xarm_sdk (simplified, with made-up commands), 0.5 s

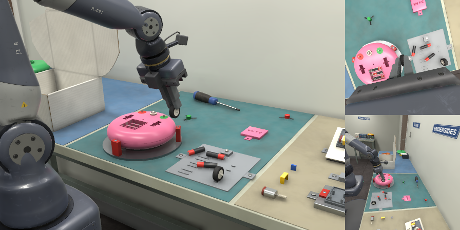R 416 -122 138, 35 -7 -93, 0 -100 7, 11. Base. Camera -317 -677 464, 74 57 -36, 59 -80 -5
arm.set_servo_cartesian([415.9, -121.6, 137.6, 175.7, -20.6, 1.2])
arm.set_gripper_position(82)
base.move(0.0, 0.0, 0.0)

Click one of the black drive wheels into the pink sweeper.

arm.set_servo_cartesian([419.0, -53.9, 117.0, 179.8, -21.2, 0.4])
arm.set_gripper_position(0)
